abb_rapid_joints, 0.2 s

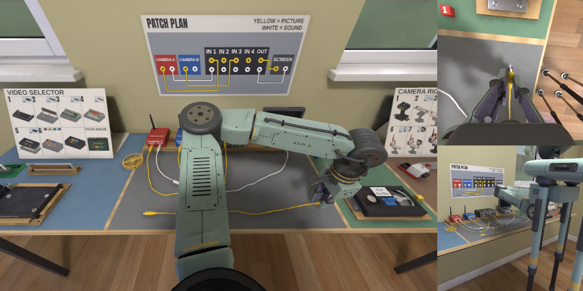R joints -12 103 88 116 -98 -83 -20, 539 -334 55, 7 -7 -100, -99 -10 -6, 11. Torso joints 574. Base. Head 0 41. Camera 240 0 552, 76 0 -66, 0 -100 0
MoveAbsJ [-12.2,103.5,87.8,116.4,-98.2,-83.2,-20.0], vmax, fine, tool0;
g_MoveTo 10.9;
Set_torso [573.8];
Set_base [0.0,0.0,0.0];
Set_head [0.0,40.9];

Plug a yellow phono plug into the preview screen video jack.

MoveAbsJ [-16.0,104.8,86.2,119.2,-94.4,-80.3,-27.4], vmax, fine, tool0;
g_MoveTo 0.0;
